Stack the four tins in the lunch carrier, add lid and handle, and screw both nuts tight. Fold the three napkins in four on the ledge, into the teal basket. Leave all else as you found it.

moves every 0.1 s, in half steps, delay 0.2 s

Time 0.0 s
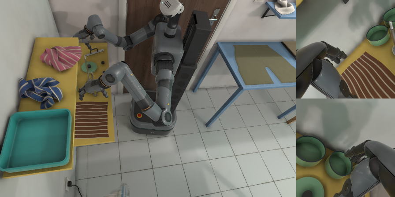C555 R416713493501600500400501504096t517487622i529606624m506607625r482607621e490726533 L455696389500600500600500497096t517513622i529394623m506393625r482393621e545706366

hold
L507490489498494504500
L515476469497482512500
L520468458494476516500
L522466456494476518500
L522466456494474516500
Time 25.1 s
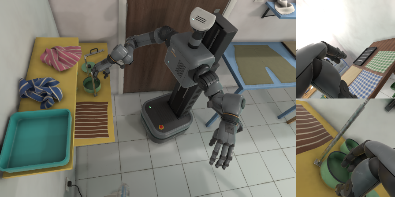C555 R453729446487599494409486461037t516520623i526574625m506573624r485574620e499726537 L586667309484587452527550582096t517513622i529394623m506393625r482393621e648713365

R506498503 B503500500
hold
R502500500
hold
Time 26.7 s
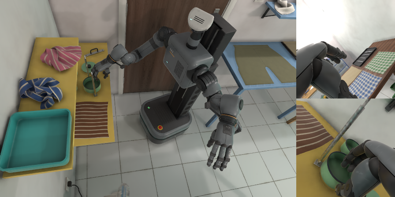C555 R453729446487599494409486462037t517520623i526574625m506573624r485574620e512744517 L584667308484587452527550582096t517513622i529394623m506393625r482393621e647713364

hold
hold
R506498523500498500500t500498500i500501500m500502500r500502500
R512494545t500497500i500503500m500504500r500504500
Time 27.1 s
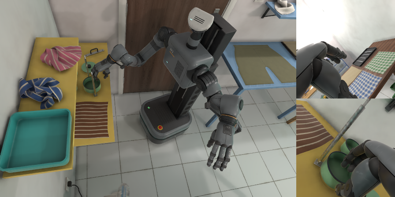C555 R453729446487599494409486462037t517520623i526574625m506573624r485574620e515746514 L584667308484587452527550582096t517513622i529394623m506393625r482393621e647713364

R512494558500496498500
R510494557502496498500
R511494555
R509494555502496498500
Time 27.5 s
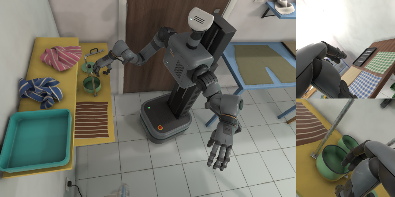C555 R455728457488599494410487459043t516517623i526577625m506577624r485577620e518748520 L584667308484587452527550582096t517513622i529394623m506393625r482393621e647713364

R492496558500494498500
R472498560500490500500
R464500561500488502500
R462500559498488504500
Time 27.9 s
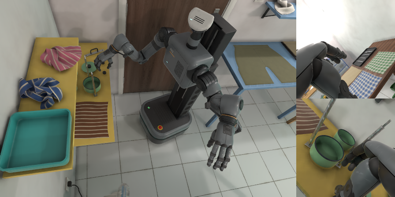C555 R453727469489599494412487455043t516517623i526577625m506577624r485577620e520749526 L584667308484587452527550582096t517513622i529394623m506393625r482393621e647713364

R462500559498488504500
R462500555500488504500
R452502537500490502500
R442504518498494502500
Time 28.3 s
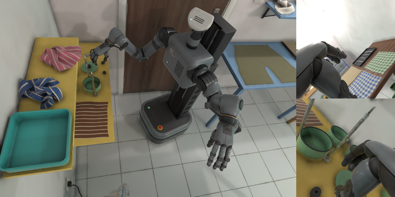C555 R445727481487599492417485447043t516517623i526577625m506577624r485577620e521748532 L584667308484587452527550582096t517513622i529394623m506393625r482393621e647713364

R437504508498496502500
R439504508500494502500
R439502508500494504500
R439502508498496504500
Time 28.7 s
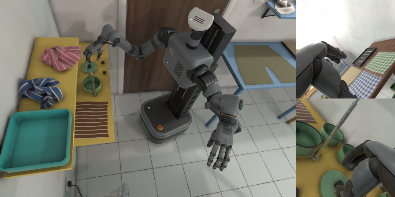C555 R433728484487599490419484444043t516517623i526577625m506577624r485577620e517745532 L584667308484587452527550582096t517513622i529394623m506393625r482393621e647713364

R437504508498496504500
R441506506498494502500
R455506491
R470506477500500502500
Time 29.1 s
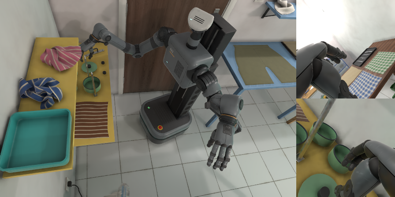C555 R420729485486598489422482440043t516517623i526577625m506577624r485577620e510741531 L584667308484587452527550582096t517513622i529394623m506393625r482393621e647713364

R479508468
R479508468
R477508468
R477508470
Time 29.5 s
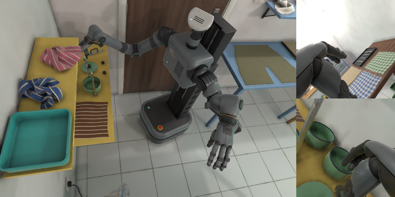C555 R413731479485598488423481440043t516517623i526577625m506577624r485577620e505737527 L584667308484587452527550582096t517513622i529394623m506393625r482393621e647713364

R479510470
R479508472
R488504481
hold
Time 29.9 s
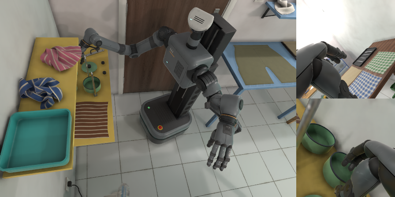C555 R408733473485598488422481440043t516517623i526577625m506577624r485577620e502735523 L584667308484587452527550582096t517513622i529394623m506393625r482393621e647713364

R500500500
hold
R500504502t500503500i500497500m500498500r500498501
R501522506t501504500i500498500m500499500r500497501
R501540510t501512499i500494499m500497500r500497500
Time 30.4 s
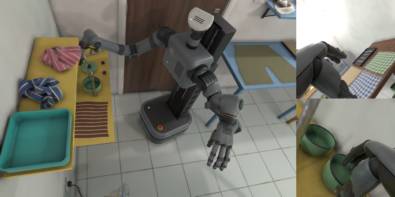C555 R407733472485598488422481440043t516517623i526577625m506577624r485577620e502735523 L584667308484587452527550582096t517513622i529394623m506393625r482393621e647713364

R499542508t500501500i500499500m500500501
R500534504t500507499i500495499m500497499e513514495
R500530500t500495501i500501501m500499500
R500526500t500496501
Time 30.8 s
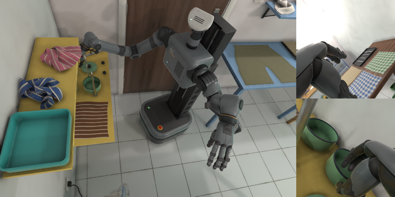C555 R407740473485598488423481440034t517524623i526573624m506575625r485574621e505738524 L584667308484587452527550582096t517513622i529394623m506393625r482393621e647713364

R500516500
Ri500501500
hold
hold
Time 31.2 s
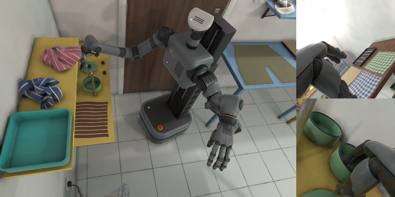C555 R407745473485598488422481440037t517520624i526573625m506574624r485574621e507739523 L584667308484587452527550582096t517513622i529394623m506393625r482393621e647713364

Rt500505500i499494500m500495500r500495500
R500500500
Rt500505500i499494500m500495500r500495500
Rt500504500i499494500m500495500r500496500
Rt500504500i499494500m500495500r500496500
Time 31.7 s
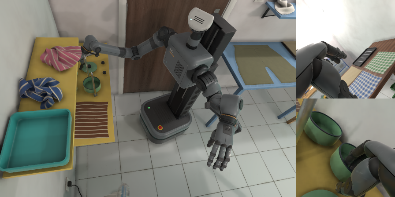C555 R407745473485598488422481440027t517525624i525568625m506569624r485569621e507739523 L584667308484587452527550582096t517513622i529394623m506393625r482393621e647713364

Rt500504500i499494500m500495500r500496500
Rt500504500i499494500m500495500r500496500
Rt500504500i500499499m500495500r500496500
Rt500504500m500495500r500496500
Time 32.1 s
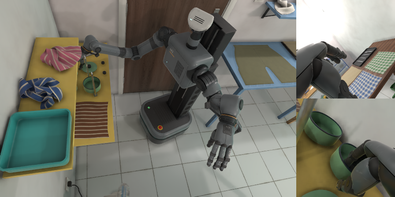C555 R407745473485598488422481440016t517529624i525561625m506563625r486564621e507739523 L584667308484587452527550582096t517513622i529394623m506393625r482393621e647713364

Rt500505500m500495500r500495500
Rt500505500i500501500m500495500r500495500
Rt500505500i500501501m500495500r500495500
Rt500505500m500495500r500501500
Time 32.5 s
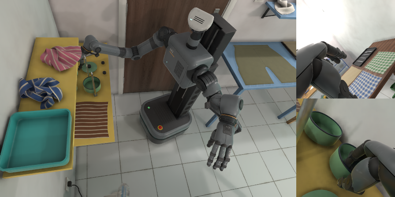C555 R407745473485598488423481440008t517535624i525561624m506557625r486559621e507739523 L584667308484587452527550582096t517513622i529394623m506393625r482393621e647713364

Rt500505500i500501500m500496500
Rt500505498i500496499m500499499r500499500
Rt501514494i499491497m500497497r500498499
Rt502522490i499487496m500493496r500497499
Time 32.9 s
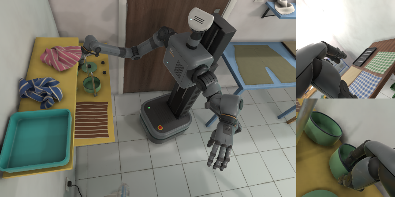C555 R407745473485598488423481440003t517538624i525562625m506554625r486559621e507739523 L584667308484587452527550582096t517513622i529394623m506393625r482393621e647713364

Rt503523489i499488495m500491495r500496499
Rt502519492i499490496m500492496r500497499
Rt502516494i499491497m500493497
Rr500497499
Rt502517493
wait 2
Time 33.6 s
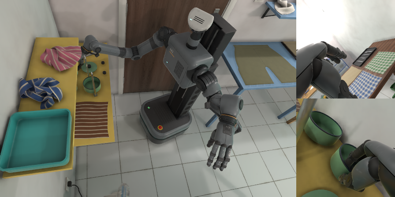C555 R407745473485598488423481440000t517541623i525558624m506554624r486557621e507739523 L584667308484587452527550582096t517513622i529394623m506393625r482393621e647713364

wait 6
R502492500
R502486502
R502482502
R502480502
R505470509
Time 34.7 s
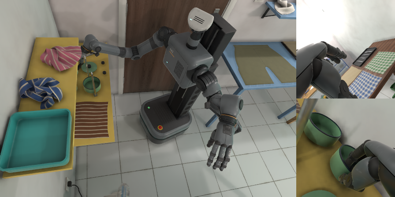C555 R408743473485598488422481440000t517541623i525559624m506554624r486557621e506739523 L584667308484587452527550582096t517513622i529394623m506393625r482393621e647713364

R509460515502500502500i499490496m500493496r500497499
R508454517t502520491i499488495m500492496r500496499
R512456519504500502500t503523489i499486494m500491495
R528470521502502502500t503524488r500495498
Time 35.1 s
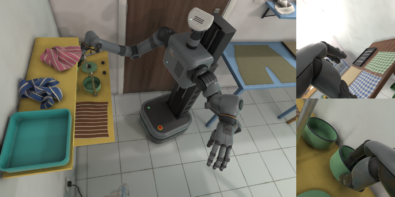C555 R409735476484598489423481440000t517541623i525559624m506554624r486557621e505737525 L584667308484587452527550582096t517513622i529394623m506393625r482393621e647713364

R544486522500504500500t503524489
R550494523500506500500
R552494525500506500500
R552494525500506500500
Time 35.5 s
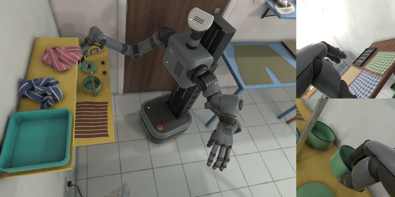C555 R417731481483598491421481442000t517541622i525558624m506553624r487557621e508740528 L584667308484587452527550582096t517513622i529394623m506393625r482393621e647713364

R552494523500506498500
R554496523500506498500
R554494521500506500500
R558496508500506500500
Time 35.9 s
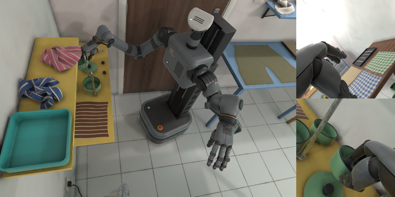C555 R428730486483598491418481445000t517541622i525558624m506553624r487557621e516745532 L584667308484587452527550582096t517513622i529394623m506393625r482393621e647713364

R563496492500506500500
R566498484500508498500
R566496484500508498500
R566496484500508500500
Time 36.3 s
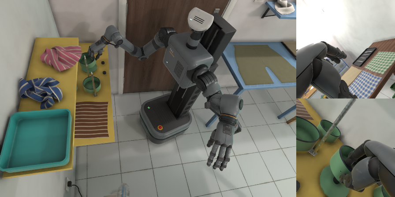C555 R441729486482598492416481450000t517541622i525559624m506553624r487557621e523749534 L584667308484587452527550582096t517513622i529394623m506393625r482393621e647713364

R566498482500506500500
R559498472500506498500
R548500461500506498500
R543500454500506500500
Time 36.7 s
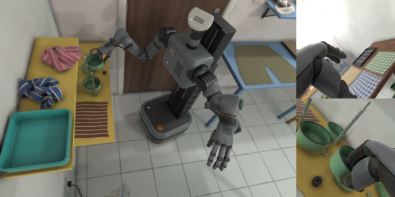C555 R453728483482598493413481454000t517541622i525559624m506553624r487557621e529752534 L584667308484587452527550582096t517513622i529394623m506393625r482393621e647713364

R541500456500506500500
R527498473500504500500t502523489i499486494m500491495
hold
hold
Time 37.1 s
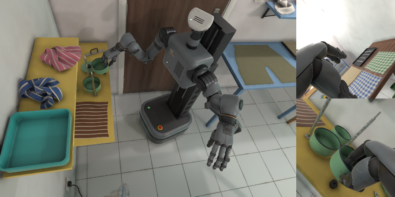C555 R463728474482598494411481458000t517541622i525558624m506553624r487557621e531753531 L584667308484587452527550582096t517513622i529394623m506393625r482393621e647713364

hold
hold
R502496484498498504500
R501494468495496510500
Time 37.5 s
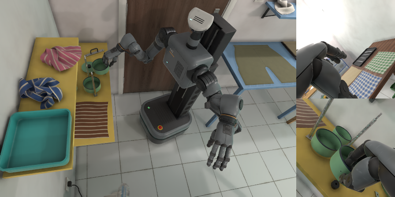C555 R463728474482598494411481458000t517541622i525558624m506553624r487557621e531753531 L584667308484587452527550582096t517513622i529394623m506393625r482393621e647713364

R502494460495496512500
R502494462495496510500
R500496462
R500500460
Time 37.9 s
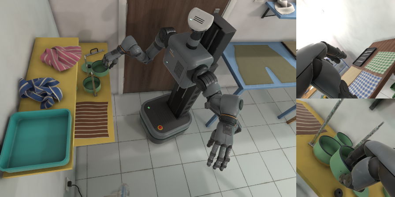C555 R463727467477597491413475457000t517541622i525558624m506553624r487557621e531753530 L584667308484587452527550582096t517513622i529394623m506393625r482393621e647713364

R502502460500500502500
R500500460
R494502461
R490502463
